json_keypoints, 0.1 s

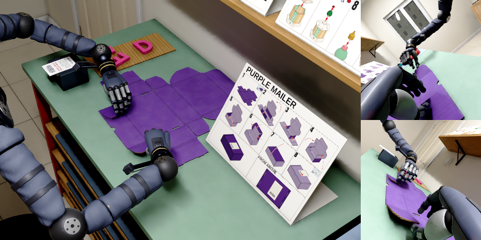R 510 -187 45, 15 55 -82, 21 79 57, 13, tips 15 27 124, 15 66 125, 6 44 75, -10 40 66, -22 39 59. L 483 52 32, -2 -51 -86, 4 86 -52, 21, tips 15 -30 124, 21 -66 126, 4 -66 126, -12 -67 122, -28 -69 109. Base. Camera 96 -1261 1182, 33 67 -67, 90 -44 -1
{"right": {"points": [492.7, -253.2, 143.8, 506.8, -199.8, 36.0, 513.7, -173.6, 55.0], "thumb": [15.4, 26.8, 124.0], "index": [15.3, 66.4, 125.3], "middle": [6.5, 43.5, 74.6], "ring": [-9.9, 40.0, 66.0], "little": [-21.5, 39.1, 59.4]}, "left": {"points": [485.4, 113.8, 134.7, 483.7, 69.5, 21.3, 482.0, 34.5, 42.4], "thumb": [15.4, -30.4, 123.7], "index": [20.9, -66.3, 125.5], "middle": [4.1, -66.3, 125.7], "ring": [-12.4, -66.9, 121.7], "little": [-27.6, -68.9, 109.1]}, "base": [0.0, 0.0, 0.000]}

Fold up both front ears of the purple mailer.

{"right": {"points": [493.3, -252.4, 132.6, 507.3, -199.0, 24.8, 514.2, -172.7, 43.8], "thumb": [15.3, 26.9, 124.0], "index": [14.4, 65.9, 126.0], "middle": [6.4, 43.4, 74.7], "ring": [-10.2, 40.3, 66.5], "little": [-21.1, 39.1, 58.7]}, "left": {"points": [485.3, 114.8, 126.9, 483.7, 79.2, 8.4, 481.2, 27.4, 39.4], "thumb": [14.4, -10.6, 125.7], "index": [20.9, -66.4, 125.5], "little": [-27.5, -68.8, 109.1]}}
